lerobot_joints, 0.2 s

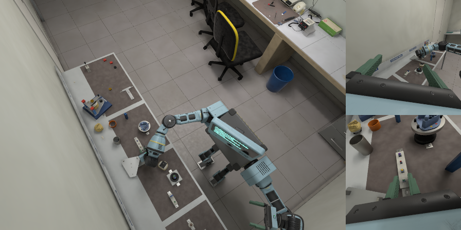R joints 127 25 -112 68 -113 106 131, 631 -356 869, -1 -74 -67, -100 1 0, 24. L joints 33 73 64 118 -51 70 -26, 346 386 1273, 67 -74 -7, -71 -62 -33, 110. Torso joints 343. Base. Camera 779 183 2513, -28 -36 -89, -84 54 4
{"right_j1.pos": 126.6, "right_j2.pos": 25.1, "right_j3.pos": -112.4, "right_j4.pos": 67.8, "right_j5.pos": -113.4, "right_j6.pos": 105.8, "right_j7.pos": 131.0, "right_grip.pos": 22, "left_j1.pos": 33.1, "left_j2.pos": 73.0, "left_j3.pos": 64.4, "left_j4.pos": 118.4, "left_j5.pos": -51.5, "left_j6.pos": 70.1, "left_j7.pos": -26.2, "left_grip.pos": 100, "t1.pos": 343.1, "forward.pos": 0.0, "left.pos": 0.0, "turn_left.pos": 0.0}

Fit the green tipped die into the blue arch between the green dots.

{"right_j1.pos": 126.5, "right_j2.pos": 25.1, "right_j3.pos": -112.4, "right_j4.pos": 67.7, "right_j5.pos": -113.4, "right_j6.pos": 105.8, "right_j7.pos": 131.0, "right_grip.pos": 0, "left_j1.pos": 33.1, "left_j2.pos": 73.1, "left_j3.pos": 64.4, "left_j4.pos": 118.4, "left_j5.pos": -51.5, "left_j6.pos": 70.1, "left_j7.pos": -26.2, "left_grip.pos": 100, "t1.pos": 343.1, "forward.pos": -0.2, "left.pos": -0.1, "turn_left.pos": 0.0}
